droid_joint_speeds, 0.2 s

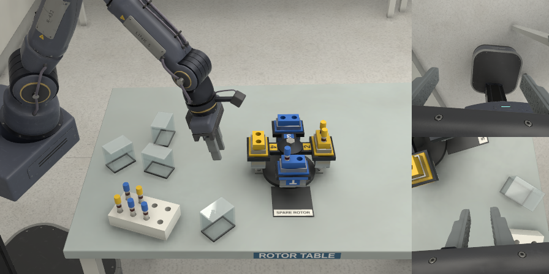R joints 46 15 -40 101 14 36 -17, 138 -651 173, 5 -21 -98, -97 -25 0, 26. L joints -20 15 -4 90 -18 82 19, 434 186 362, 0 0 -100, 0 -100 0, 110. Torso joints 564. Base. Camera -719 -1106 1015, 67 38 -64, 45 -89 -5

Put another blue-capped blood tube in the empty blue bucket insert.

[0.12, -0.32, -0.11, 0.61, -0.05, -0.26, -0.15, 0.76, 0.00, 0.00, 0.00, 0.00, 0.00, 0.00, 0.00, 0.00, 0.000, 0.000, 0.000, 0.00]
